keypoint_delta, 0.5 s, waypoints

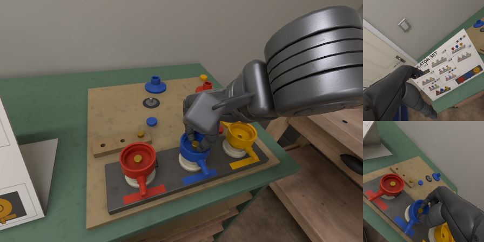R 52 252 218, 0 100 0, -53 0 85, 7, tips 16 31 124, 16 60 126, 7 45 63, -10 43 56, -22 42 51. L -450 12 -39, 0 100 0, 36 0 -93, 96, tips 15 12 123, 21 -106 124, 4 -106 125, -13 -107 122, -28 -104 102. Base. Head -22 30. Camera 345, 6 68 73, 100 -9 0

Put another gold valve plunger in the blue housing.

R499479500506500492496500508t499494500i499506499m499499510r500497508l500498505 L500500500 B500500500 E501500
